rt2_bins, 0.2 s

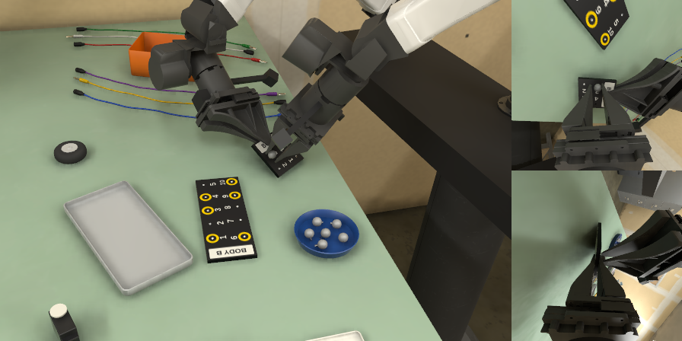R 450 -68 35, -15 85 -50, -25 46 85, 5. L 454 -25 39, 25 -47 -85, 55 -65 52, 18. Camera 777 644 563, -32 -73 -60, -93 38 3

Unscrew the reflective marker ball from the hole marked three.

0 128 128 128 128 128 128 255 128 127 128 115 165 190 211
